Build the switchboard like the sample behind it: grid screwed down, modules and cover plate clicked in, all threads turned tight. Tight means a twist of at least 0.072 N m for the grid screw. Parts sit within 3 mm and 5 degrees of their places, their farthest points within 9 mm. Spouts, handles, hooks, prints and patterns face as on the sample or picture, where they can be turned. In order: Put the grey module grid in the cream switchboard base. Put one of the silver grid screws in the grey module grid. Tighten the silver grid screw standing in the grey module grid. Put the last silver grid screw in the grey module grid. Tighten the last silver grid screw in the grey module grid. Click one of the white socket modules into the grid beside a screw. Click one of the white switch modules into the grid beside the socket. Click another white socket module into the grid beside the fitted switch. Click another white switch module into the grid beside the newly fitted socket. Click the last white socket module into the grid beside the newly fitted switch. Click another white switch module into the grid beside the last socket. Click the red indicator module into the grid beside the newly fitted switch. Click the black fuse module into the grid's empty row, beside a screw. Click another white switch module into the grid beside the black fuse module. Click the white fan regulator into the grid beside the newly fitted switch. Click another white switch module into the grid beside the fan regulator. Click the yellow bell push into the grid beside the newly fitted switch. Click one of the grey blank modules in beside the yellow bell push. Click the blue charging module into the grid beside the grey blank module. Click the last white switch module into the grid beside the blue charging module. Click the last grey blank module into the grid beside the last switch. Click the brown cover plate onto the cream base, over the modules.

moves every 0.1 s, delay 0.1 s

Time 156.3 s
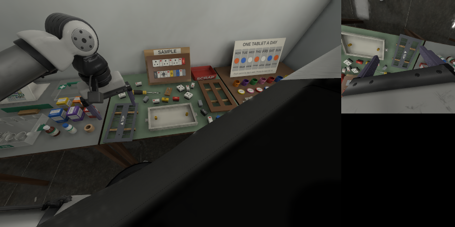C552 R452578318500600501415501447110e409538240 E468553

hold
R500497500
R500491500e500491500
R500483500e500482500
R500477500e500477500
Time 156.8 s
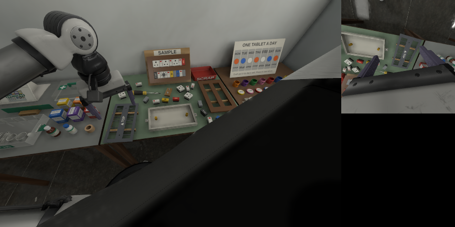C552 R452578318500600501415501447110e409539240 E468553

R500474500e501477500
R500477500e500479500
R500479500e500480500
R500481500e500481500
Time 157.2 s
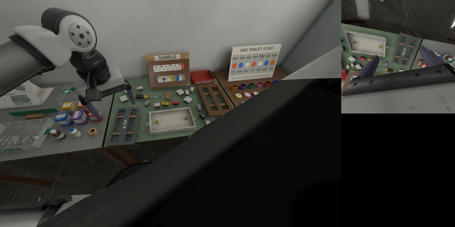C552 R452577318500600501415501447110e409539240 E468553

R500482500e500482500
R500488500e499484500
R500495500e499491500
hold
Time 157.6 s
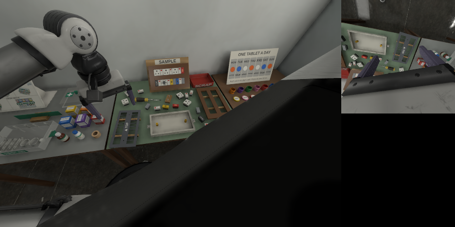C552 R452578318500600501415501447110e409539240 E468553

hold
hold
hold
B501501498
B503504489
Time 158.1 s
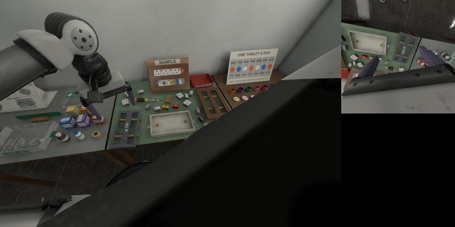C552 R452578318500600501415501447110e409538240 E468553

B507509475
B512514460
B517519447
B520522438
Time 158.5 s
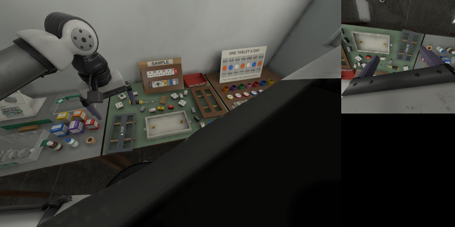C552 R452578318500600501415501447110e409538238 E468553

B521523433
B521523432
B520522436
B518520444
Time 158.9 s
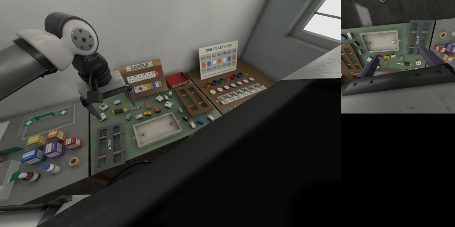C552 R452578318500600501415501447110e409538237 E468553

B514516455
B509511469
B504505485
hold
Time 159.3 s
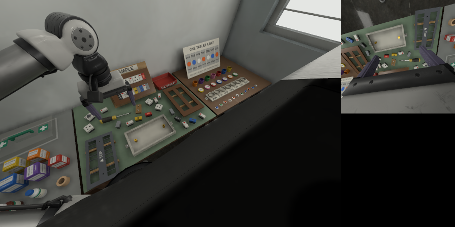C552 R452578318500600501415501447110e409538239 E468553

hold
hold
hold
hold
E512500
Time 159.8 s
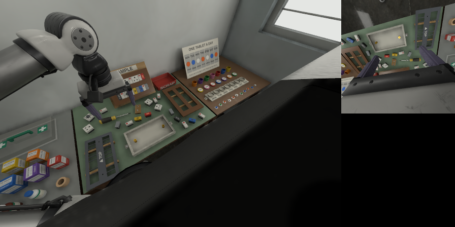C552 R452578318500600501415501447110e409538240 E468553

E539500
E570500
E591500
E592500
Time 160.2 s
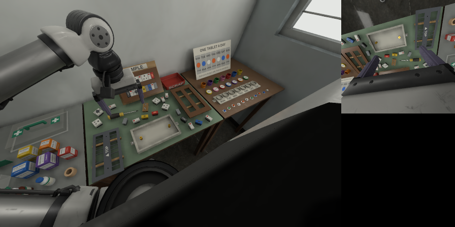C552 R467578325500600501407501463110e411538256 E478553

E571500
hold
hold
hold
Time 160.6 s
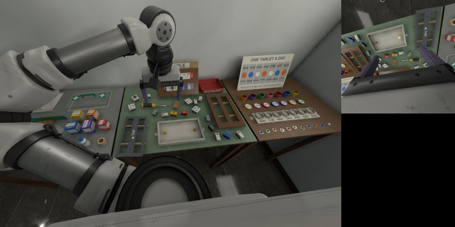C552 R494578330501600501401501490110e421538280 E494553

hold
hold
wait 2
R497503500500498500500
R493508501500495500460
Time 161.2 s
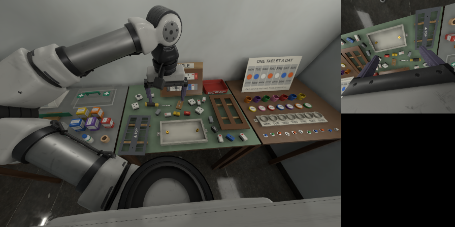C552 R496578331501600501400501492110e422538282 E496553

R482519503500487500460
R472529504500479500460
R463539504500473500500
R458544506500469500500
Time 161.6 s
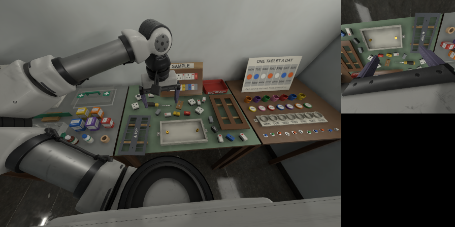C552 R487588332501600501405501469103e417543273 E496553

R456546506500468500460e489514470
R456546506500468500460e491512472
R455546506500467501468
R455546506500467501500
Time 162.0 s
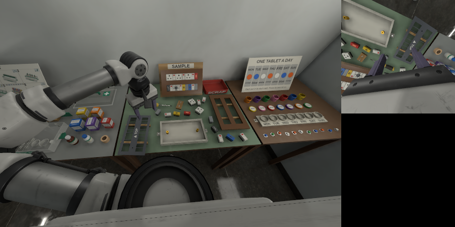C552 R470606334501600500426501433070e413548263 E496553

R456547506500467501500
R457546507500468501500
R459545506500470501500
R463543505501473501500
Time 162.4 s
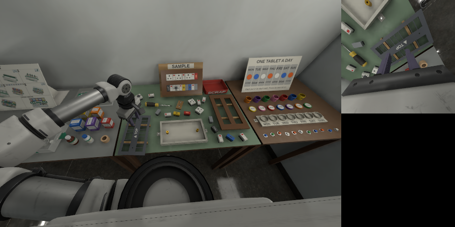C552 R451626337500600500467500406038e411555257 E496553

R474539504501481500500
R485533502500489500500
R493523501500495501500
R498512501
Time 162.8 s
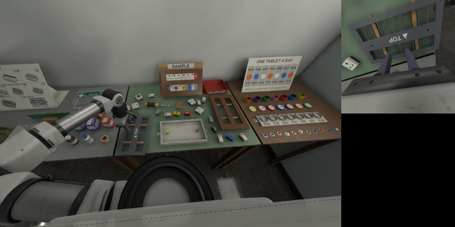C552 R439643338501600500497500400038e409564255 E496553

R500504501
hold
hold
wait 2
R499503502
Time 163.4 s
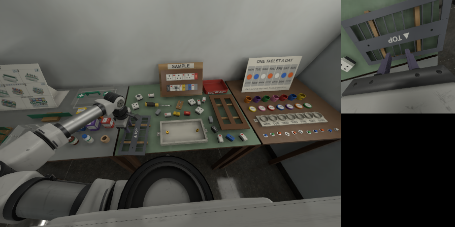C552 R438646338500600500498500400038e409565256 E496553

R498508504
R499516504
R500521502
R500521500
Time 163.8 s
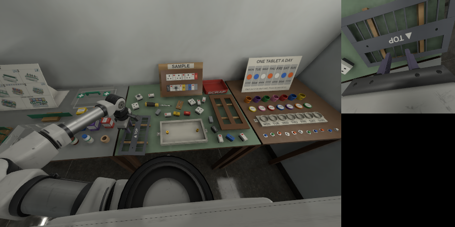C552 R438651340500600500498500400038e409567258 E496553

R500517500
R500510500
R500504500500500500495
hold
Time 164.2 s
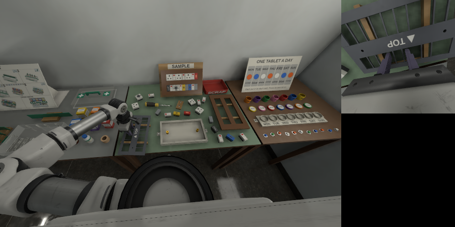C552 R438657340500600500498500400038e409571259 E496553

hold
hold
R500500500500500500495
hold
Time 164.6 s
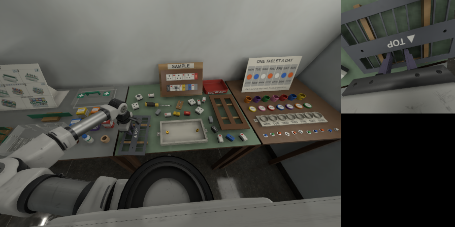C552 R438657340500600500498500400029e409571259 E496553

R500500500500500500495
hold
R500500500500500500495
hold
R500499500
R500495500
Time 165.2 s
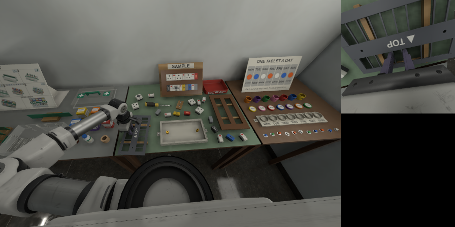C552 R438657340500600500498500400026e409571259 E496553

R500488500
R500475500
R500465500
R505467500500502499500
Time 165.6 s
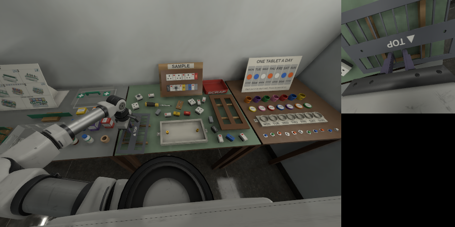C552 R438648340500600500498500400026e409566257 E496553

R511476501500505499500e501492500
R523488503500512500500
R536496504500519500500
R546500505500523500500
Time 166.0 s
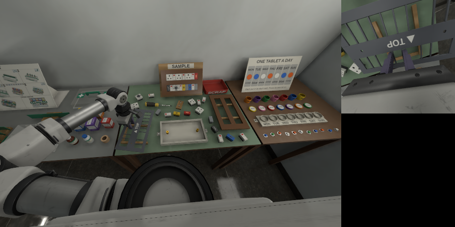C552 R445641341500600500485500401026e409563259 E496553

R551501505500526500500
R553501505500527499500
R553501505500527499500
R553501505500526499500
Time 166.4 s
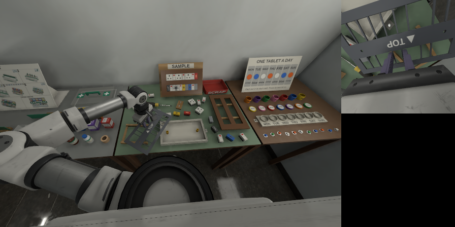C552 R467642343500600500449500414026e411563272 E496553

R552501505500526500500
R552501505500527500500
R552501505500527499500
R552500506500527499500
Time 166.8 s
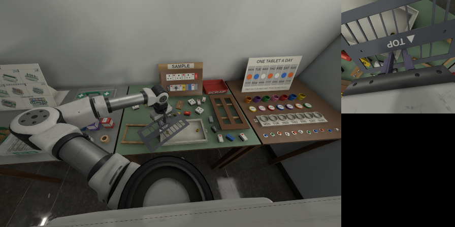C552 R492642346500600500416500445026e420565295 E496553

R552500506500526500500
R551501505500525500500e529508541
R546502504500523499500
R535504503500518499500
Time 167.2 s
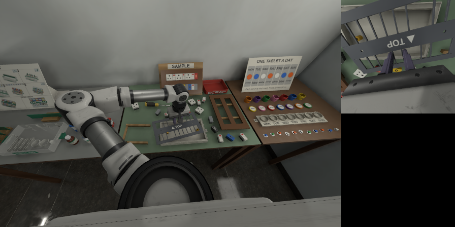C552 R512643348500600500403500476026e429566309 E496553

R523505502500512500500
R511504501500506500500
R503502501
R500501500
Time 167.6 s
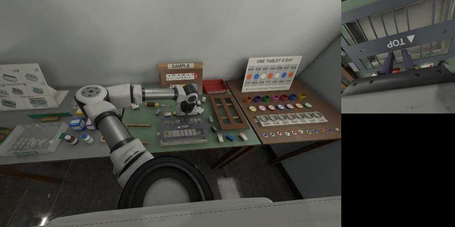C552 R520644349500600500400500492026e437568318 E496553

hold
hold
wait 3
R500499501499500501500
hold
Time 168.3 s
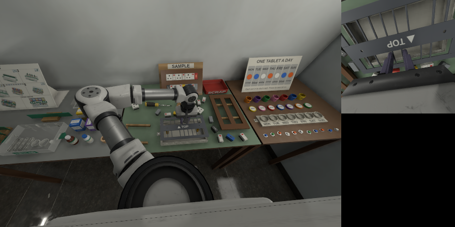C552 R520645349500600500400500492026e437568318 E496553

R501500500500500501500
hold
R500502500500499501500
R500508501
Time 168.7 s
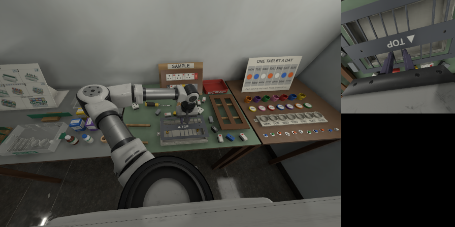C552 R521645349499600500400499492026e438568319 E496553

R500514501
R500519500
R500519500
R500515500
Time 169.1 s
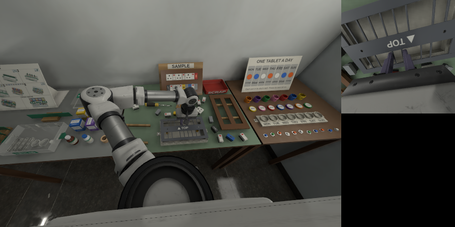C552 R521650349498600500400498491026e439571319 E496553

R501510499
R500506499
R499504500
hold
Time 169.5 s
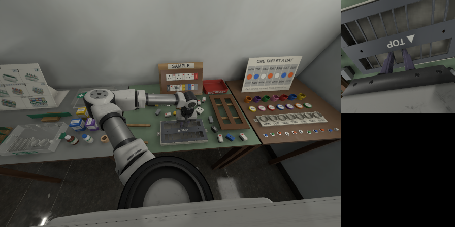C552 R521655349499600500400499491026e439573320 E496553

hold
R500503500
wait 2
R500501500
R500499500
R500492500
R500484500500500500500
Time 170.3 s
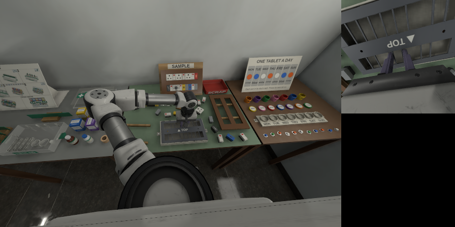C552 R521654349499600500400499491026e439572320 E496553

R500480500
R500481500500500499500
R500487500
R500493500
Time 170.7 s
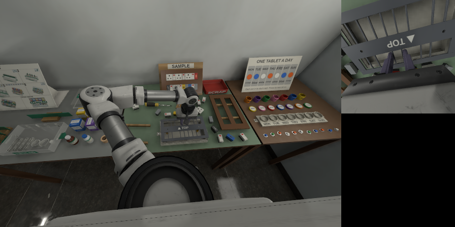C552 R521647349499600500400499491026e438569319 E496553

hold
hold
hold
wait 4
R500499501499500501500
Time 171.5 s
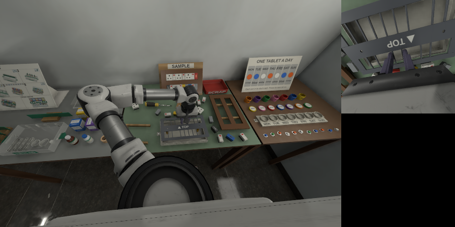C552 R521646349500600500400500491026e438568319 E496553

hold
R500500500499500501500
R499501499
R499507500500500501500
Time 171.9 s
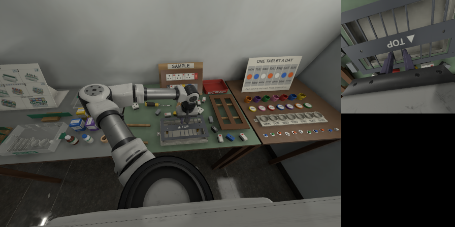C552 R521646349498600499400498491026e439568319 E496553

R500513500500500501500
R500517500
R500518500
R500514500
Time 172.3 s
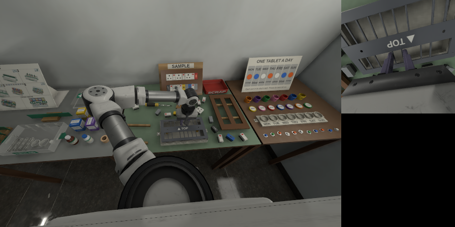C552 R521653349497600499400497491026e440571320 E496553

R500509500
R500505500
R500504499
R500505499
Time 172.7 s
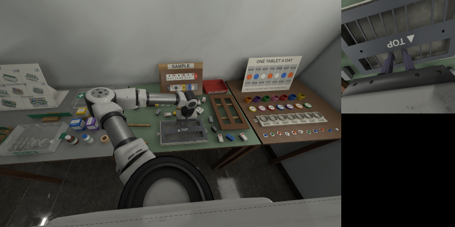C552 R521655349498600499400498491026e440573321 E496553

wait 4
R500503500
R500500500
R500493500
R500485500500500499500
R500480499501500498500
R500481500e494495495
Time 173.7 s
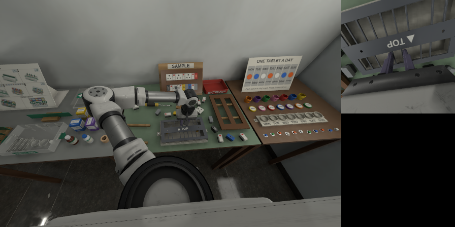C552 R521651349499600499400499491026e439571320 E496553

R500487501500500499500e497497497
R501494500e499498499
R500498500
R500499500
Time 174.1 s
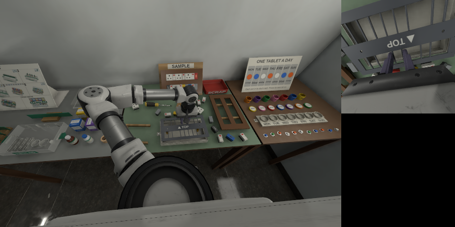C552 R521646349500600500400500491026e438569319 E496553

hold
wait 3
R500499500500500501500
R500499500499501502500
hold
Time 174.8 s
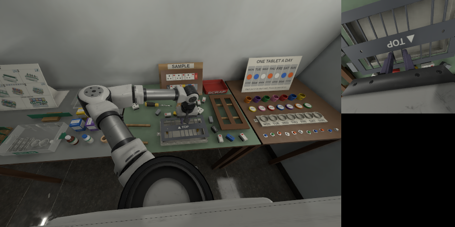C552 R521646349499600499400499491026e439569319 E496553

R499500500499500502500
R499502499499500502500
R500507499499500502500
R501512499
